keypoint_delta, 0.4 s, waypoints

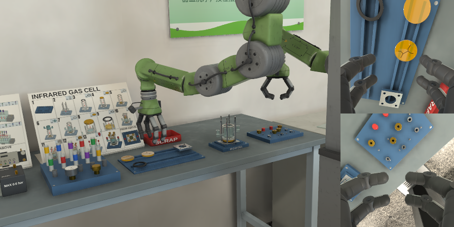R 425 287 1480, 0 100 0, 95 0 -30, 22, tips 19 -19 131, 18 19 131, -18 19 131, -18 -19 131. L -90 381 1338, 1 100 0, -61 1 79, 65, tips 19 41 147, 18 -40 147, -18 -40 146, -18 40 146. Base. Camera 467, -1 21 98, 100 5 0

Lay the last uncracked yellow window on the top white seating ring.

R499500500506500498497500501t500500500i500500500m500501501r500500500 L404532467509500513486501488t500500500i500500500m500499500r500500500 B500500500
